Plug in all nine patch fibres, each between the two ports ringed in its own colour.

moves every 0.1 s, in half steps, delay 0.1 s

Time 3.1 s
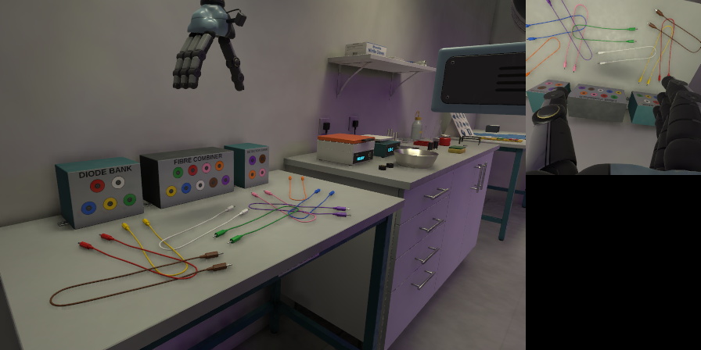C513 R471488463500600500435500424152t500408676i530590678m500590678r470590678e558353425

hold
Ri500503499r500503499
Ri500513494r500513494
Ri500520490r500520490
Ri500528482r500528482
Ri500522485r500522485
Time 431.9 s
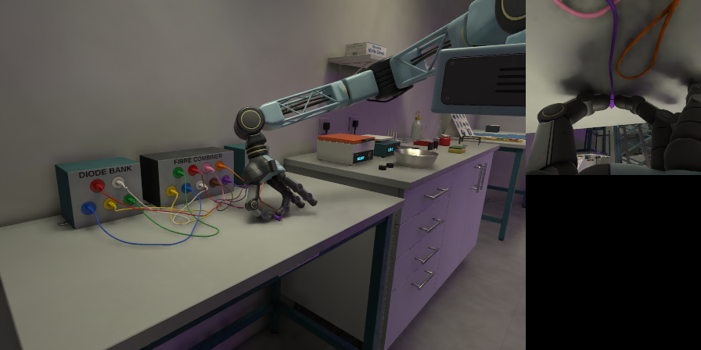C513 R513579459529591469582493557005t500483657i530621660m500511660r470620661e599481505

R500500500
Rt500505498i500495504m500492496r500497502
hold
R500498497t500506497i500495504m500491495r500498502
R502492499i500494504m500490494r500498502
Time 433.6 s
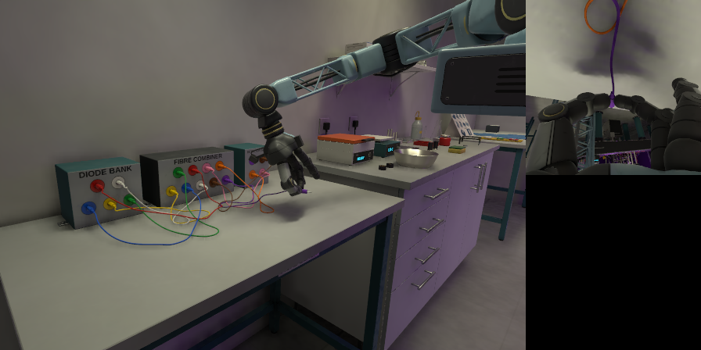C513 R532562473544590501528485595004t500483658i530604672m500511661r470604672e604460508

R554482567514442498500i500502499m500480487r500502499e538440501
R549482571516444500500t500513492m500479486e548436500
R545482575518444503500e557434498
R539484578518446505500e564438494
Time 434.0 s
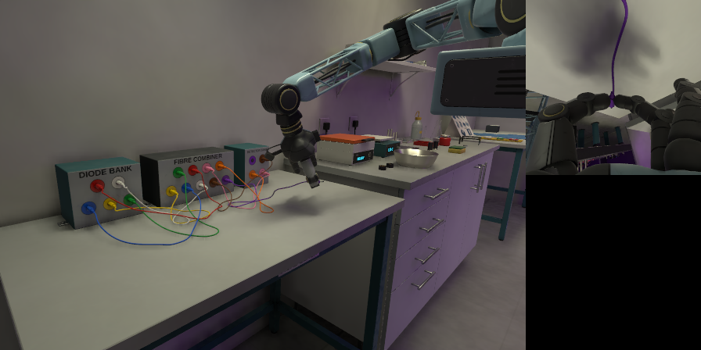C513 R543559488538588528486476596004t500483658i530606670m500511661r470607670e612447508

R532486579519444507500t500514491i500499500m500477484r500499501e573440492
R523486581519442510500e580444488
R513490579518442514500t500515491i500498501m500476484r500498501e590452485
R504490574517440517500e598460481
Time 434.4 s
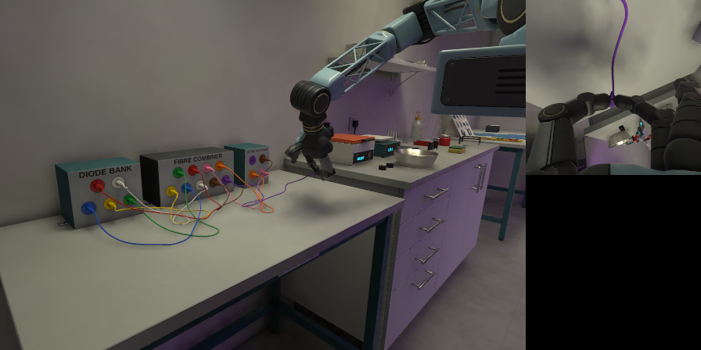C513 R549556502521585549455464582004t500483658i530606671m500511661r470607670e626435506

R493490568517438520500t500516490i500498501m500475482r500498501
R481490557514434522500
R474490549511436525500t500517489i500498501m500474481r500498501
R474492534507444523500
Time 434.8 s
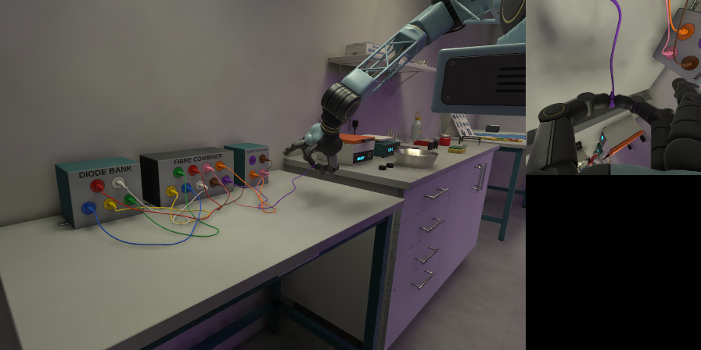C513 R548554518487578561430450551004t500483658i530604671m500511661r470604672e645428502

R474492522504452520500i500498501m500472480r500497501e595530472
R473494518503458519500t500518488m500472479r500498501e610570470
R472494517502456520500i500498502m500471478r500498501e620600464
R468494515500450521500e602592464
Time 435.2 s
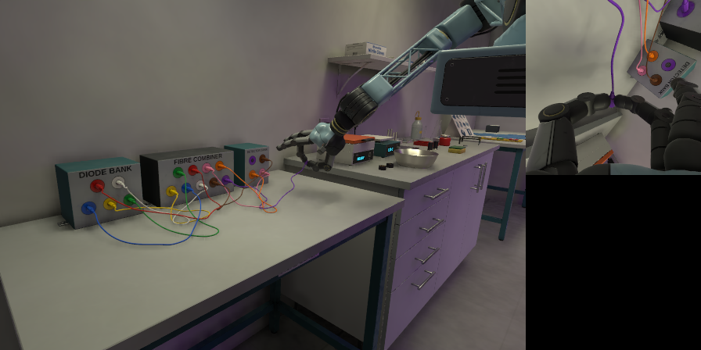C513 R541552524452571552424437516004t500483658i530602672m500511661r470601673e665432496

R462492512499446523500t500519487i500498501m500470477r500498501e573566471
R456494504496446522500e533540487
R456494499494448521500t500520486i500498501m500469475r500498501e497516503
R454498496492448521500
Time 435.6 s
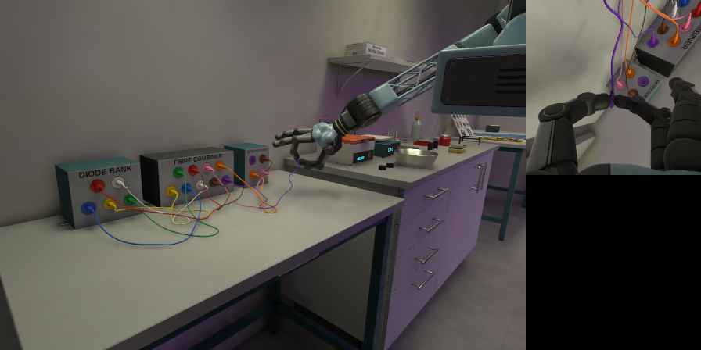C513 R533551526428563529432427489004t500483658i530600674m500511661r470600674e679445491

R447498491492450521500i500498501m500468474r500498501
R441498488489450518500t500521485i500497501r500497501
R440504489489452515500i500497501m500467473e378470546
R437508495489458512500e373480543
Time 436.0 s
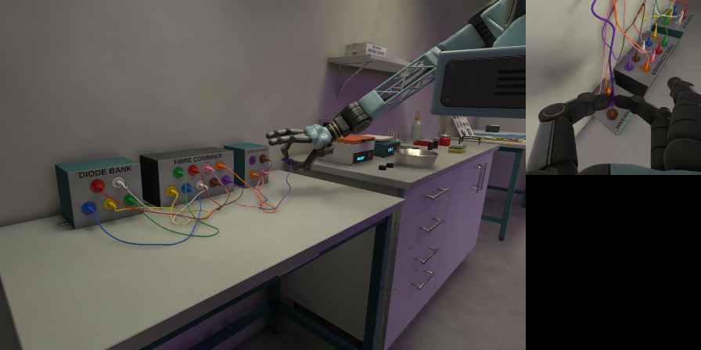C513 R522550523415553497450419470004t500483658i530598675m500511661r470598675e666441497

R442512506492470507500t500522484i500498501m500466472r500499501e386494534
R454514517495484504500t500521485m500468474r500498501e411500523
R469512519t500518488i500495502m500472479r500495502e435500514
R480508517t500515490i500492503m500476483r500491504
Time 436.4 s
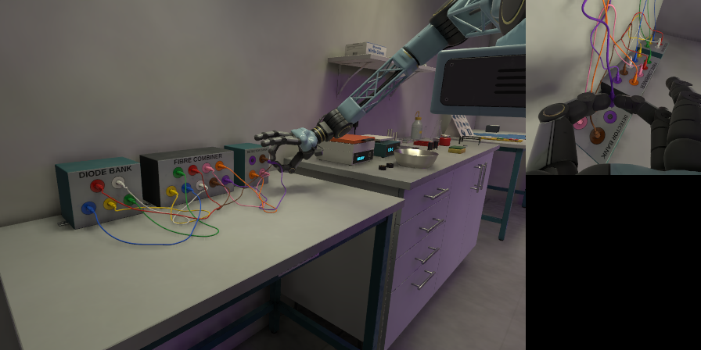C513 R511553523416547475463414465004t500483658i530595676m500511661r470596676e643438504

R491504511t500512493m500481488r500493503
Rt500511494i500498501m500482489r500498501
Rt500511493i500503499r500503499
hold
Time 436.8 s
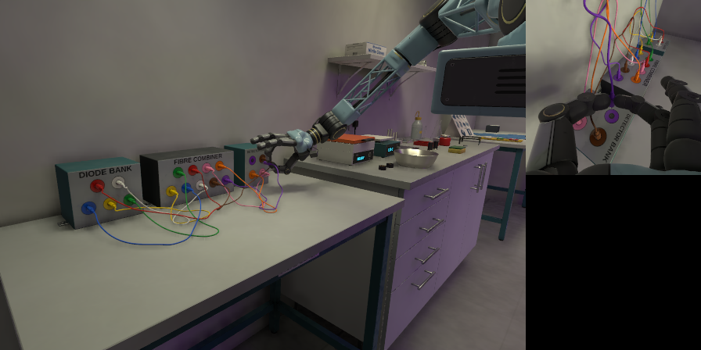C513 R509554526415547474463414465004t500483658i530589678m500511661r470588679e638438505

Ri500504499r500504498
hold
hold
Ri500513493r500513494
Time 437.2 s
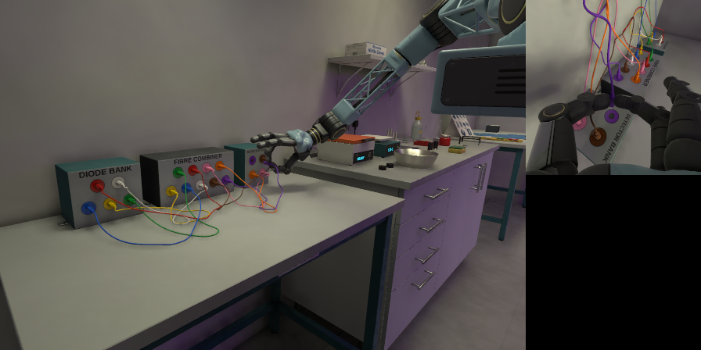C513 R509554526415547474463414465004t500483658i530594677m500511661r470592677e638438505

Ri500520488r500521489
Ri500520488r500520488
Ri500519486r500519486
Ri500515489r500516487
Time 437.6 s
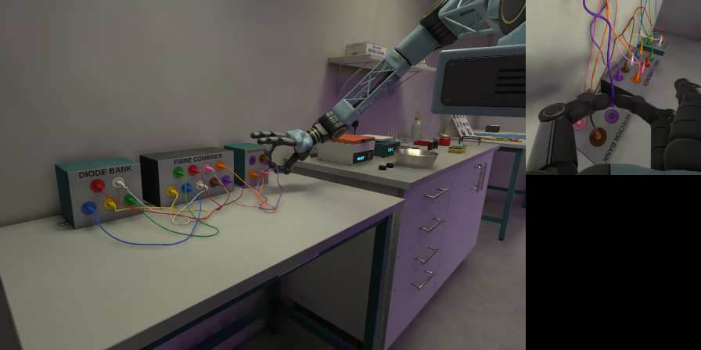C513 R509554526415547474463414465004t500483658i530610668m500511661r470610668e638438505

Ri500512491r500511492
hold
Rr500502498
hold
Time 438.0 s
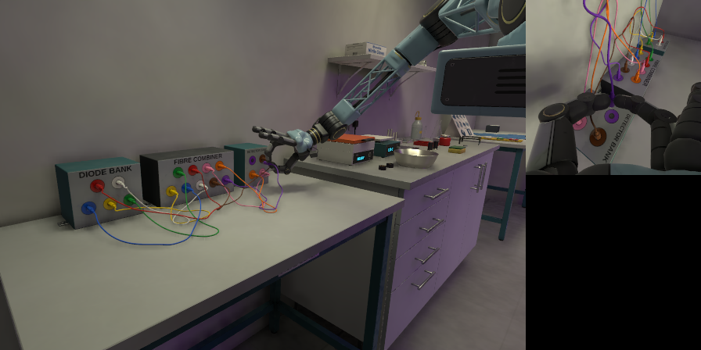C513 R509554526415547474463414465004t500483658i530625656m500511661r470626656e638438505

hold
R490500506500498500500e476492503
R481498514e459486504
R473498521500498497500e449486505
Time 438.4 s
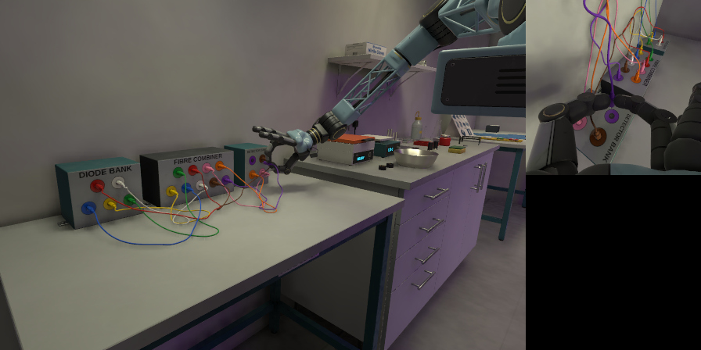C513 R508554526416547474463414465004t500483658i530626655m500511661r470626655e636438506

R474500522500498497500e445484504
R477498523e447490504
R479500518e459492502
R485500513
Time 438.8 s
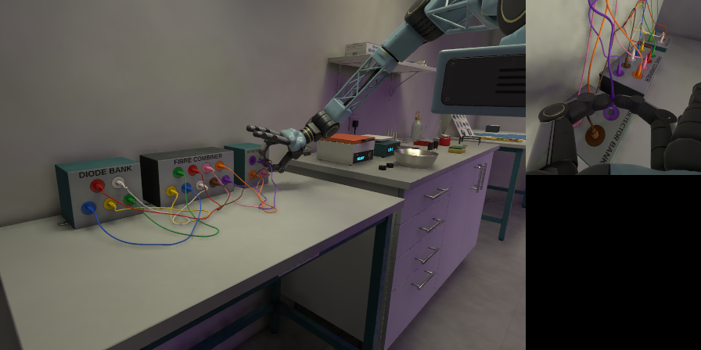C513 R503554530416548473463414464004t500483658i530626655m500511661r470626655e625435507

R489500512
R491500511
R491500508
R494498505
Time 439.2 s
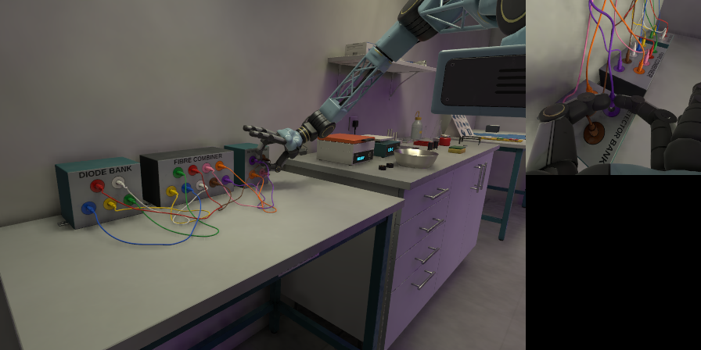C513 R500554533416548473463414464004t500483658i530626655m500511661r470626655e621435507

hold
hold
hold
R500498500499496498500t500506497i500496503m500492495r500498502
